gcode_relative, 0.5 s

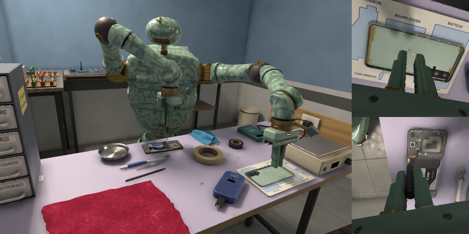R 463 14 94, 1 -1 -100, 86 51 0, 11. L 703 367 53, 11 3 -99, 40 -92 2, 12. Base. Camera 1282 -34 419, -94 9 -34, 8 100 5

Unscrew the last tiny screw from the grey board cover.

T1 G91 G1 X1.1 Y0.6 Z0.1 A-0.2 B0.7 C58.7 S0.0
